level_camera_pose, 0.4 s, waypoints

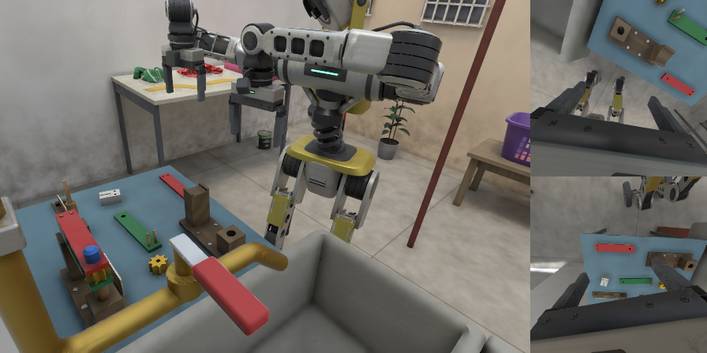R -211 254 905, 0 100 0, 85 0 -53, 110. L -6 289 707, 0 100 0, -85 0 53, 110. Base. Camera 568, 3 49 87, 100 -6 0
R447564476500600500585500447110 L498572427500600500415500553110 B500500500

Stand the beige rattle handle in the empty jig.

R447563476500600500585500447110 B527503607
